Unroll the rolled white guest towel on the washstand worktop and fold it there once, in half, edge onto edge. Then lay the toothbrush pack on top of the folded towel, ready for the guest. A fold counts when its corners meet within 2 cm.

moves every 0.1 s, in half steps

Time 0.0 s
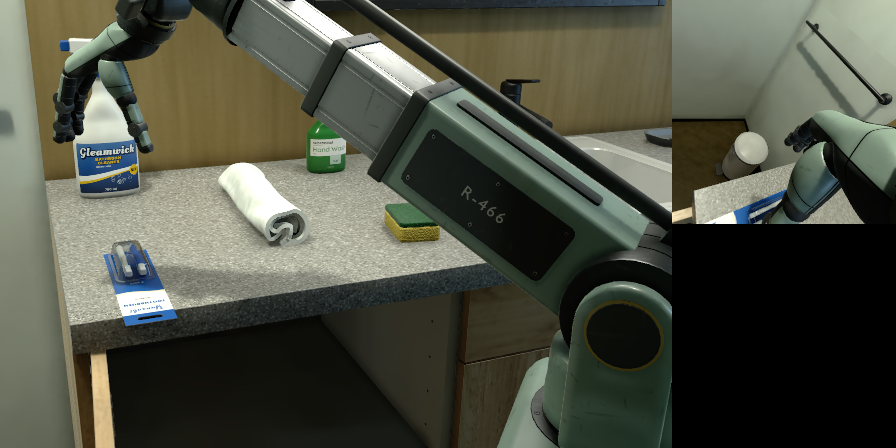C519 R434555470500600500408500540096t515488623i521606624m504606625r487607622e480517451

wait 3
Re500500500
hold
Re501498498
R499502502e500500500
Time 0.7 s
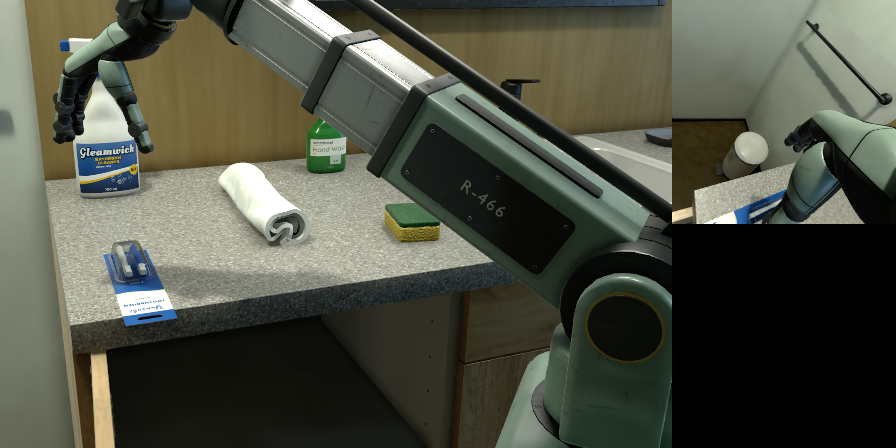C519 R434556470500600500408500540096t515488623i521606624m504606625r487607622e480517451

Re500498500
Re501496498
Re501496498
Re502494499
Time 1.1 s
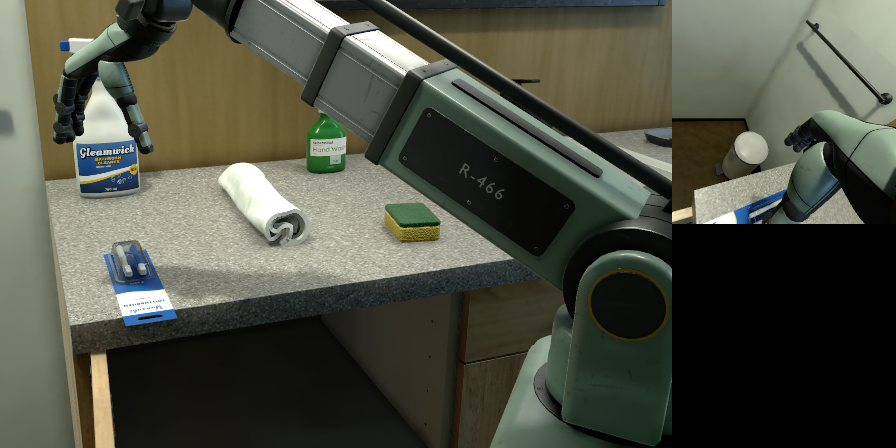C519 R434556470500600500408500540096t515488623i521606624m504606625r487607622e480516451

Re502494499
Re502494499
Re502494499
Re502492499
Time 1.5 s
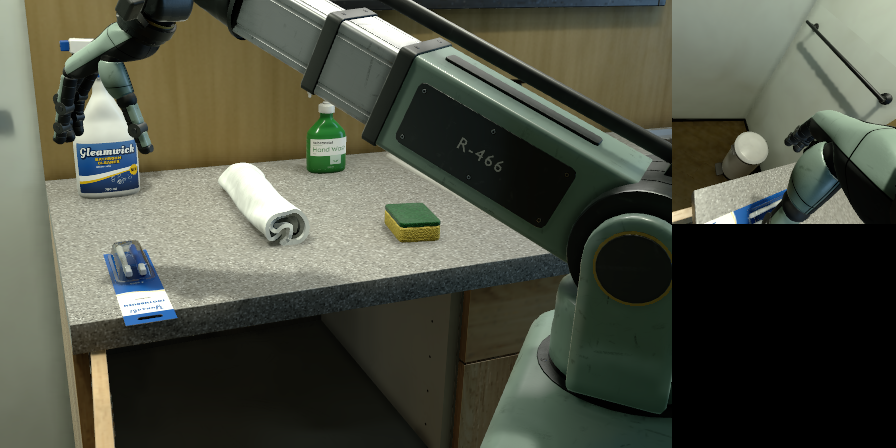C519 R434555470500600500408500540096t515488623i521606624m504606625r487607622e481515451

Re502492499
Re503490497
Re502492499
Re502492499
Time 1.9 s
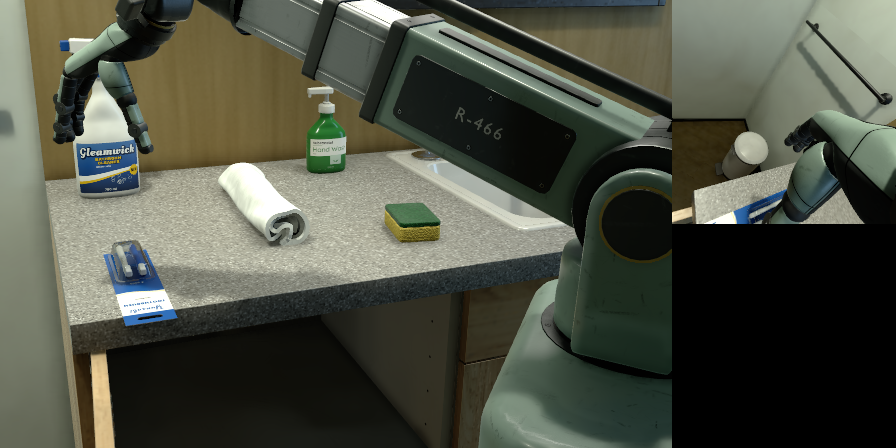C519 R434556470500600500408500540096t515488623i521606624m504606625r487607622e481513451

Re502492499
Re502490499
Re502490499
Re502488499
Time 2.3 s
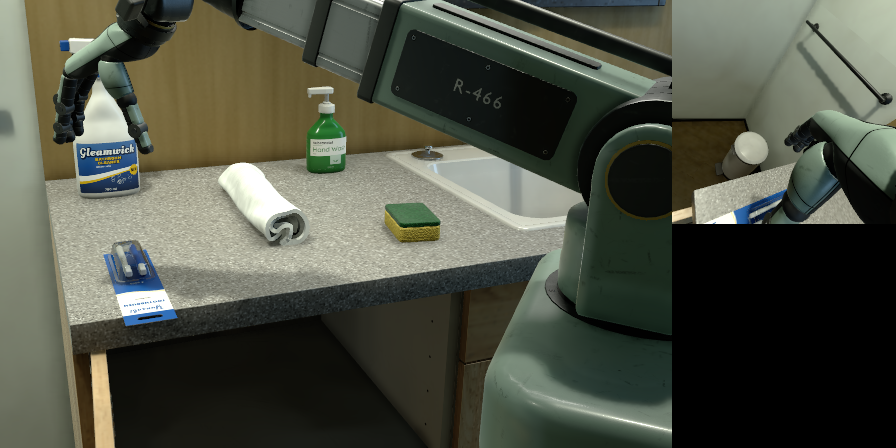C519 R434556470500600500408500540096t515488623i521606624m504606625r487607622e482512451

Re502490499
Re502490499
Re502490499
Re502490499
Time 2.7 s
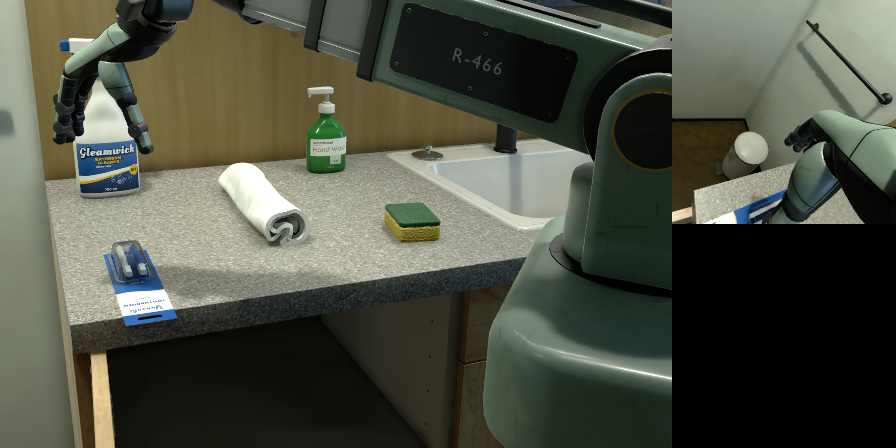C519 R434556470500600500408500540096t515488623i521606624m504606625r487607622e482510450

Re502492501
R500498500e500494500
hold
Re500494500
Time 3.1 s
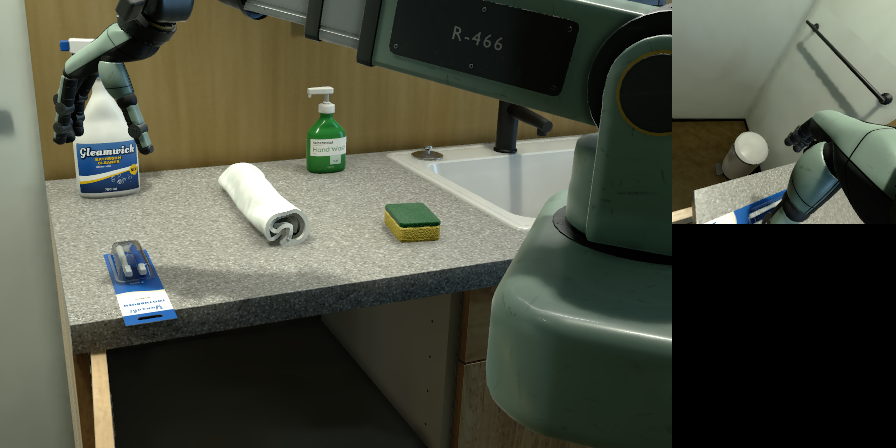C519 R434556470500600500408500540096t515488623i521606624m504606625r487607622e482509450

hold
hold
hold
hold
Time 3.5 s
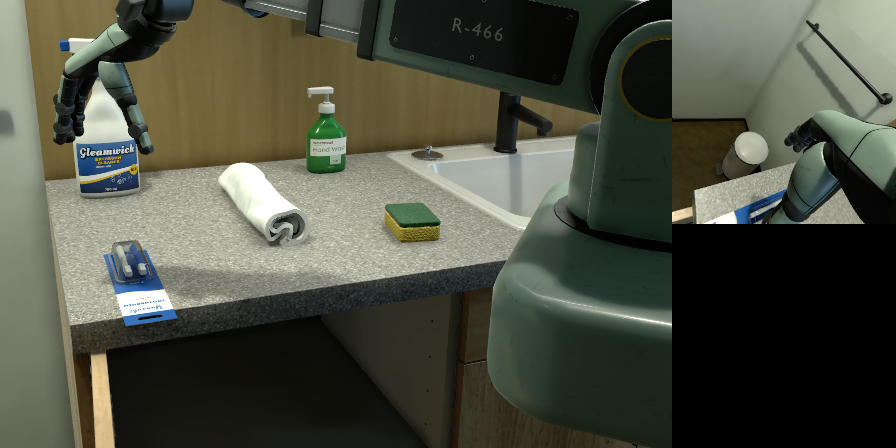C519 R434556470500600500408500540096t515488623i521606624m504606625r487607622e482508450

R514506515504492495500t500501500i500499500m500499500r500499500
R531518530507486490500t500504501i500496501m500496500r500496500
R552532549512476483500t500507501i500493501m500493500r500493500
R565542561513470477500t500509501i500491501m500490500r500491500
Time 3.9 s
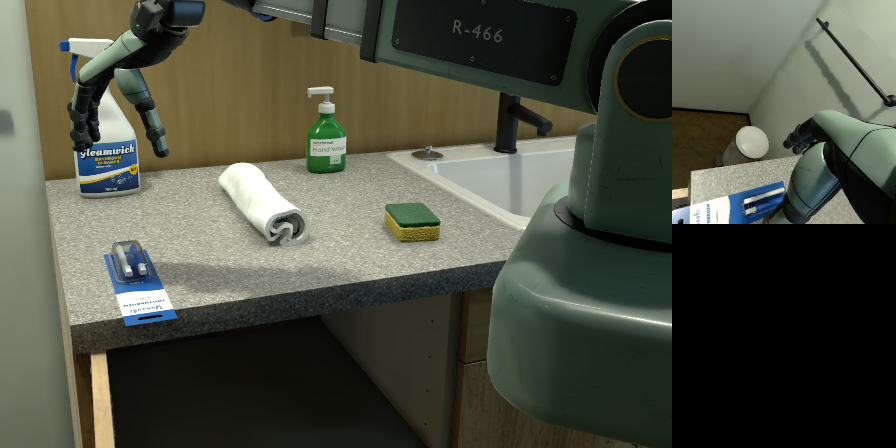C519 R438558473504600503406503535095t515492624i521601625m504602625r488602622e484510453

R573548568516466474500t500510500i500490500m500489500r500490500
R575550571517466472500t500511500i500490500m500489500r500489500
R577550569519466472500t500511500i500490500m500489500r500489500
R577550569517466472500t500511500i500490500m500489500r500489500
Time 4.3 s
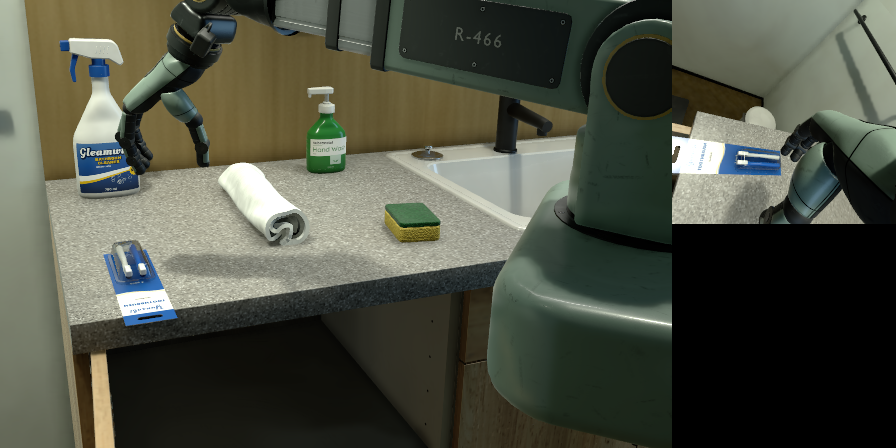C519 R452567486518597516402516515065t515507624i521586626m504587625r488587622e489514462

R577550569517464472500t500511500i500489500m500489500r500489500
R577550569517464472500t500511500i500489500m500489500r500489500
R577550569518464474500t500510500i500489500m500489500r500489500
R576550567518466474500t500509500m500489500r500489500
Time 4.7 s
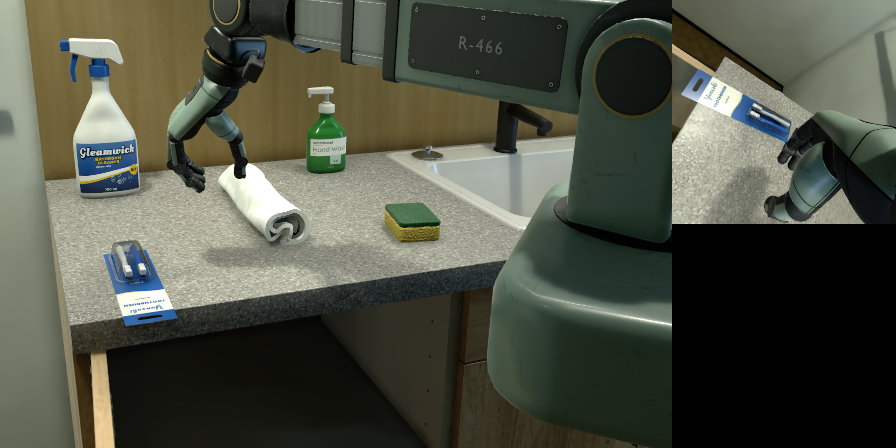C519 R465575498528591530405530498038t515520624i521573626m504573625r488573622e494519469

R569544561516470476500t500508500i500495500m500495500r500495500
R558538551513474479500t500503500i500496500m500496500r500496500
R536524534508484486500i500499500m500499500r500499500
Rt500504499i500496499m500497499
